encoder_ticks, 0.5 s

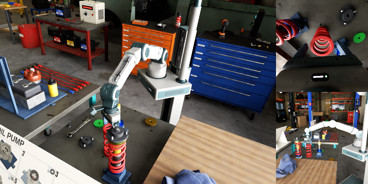R joints -41 64 6 46 -5 70 32, 566 482 171, -1 1 -100, 24 -97 -1, 100. Torso joints 516. Base. Camera 773 1217 868, -36 -77 -52, -92 38 7
1582,2776,2121,2576,1986,2844,2413,100,516,0,0,2048

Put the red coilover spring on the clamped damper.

1582,2759,2121,2581,1987,2855,2413,65,517,0,0,2048
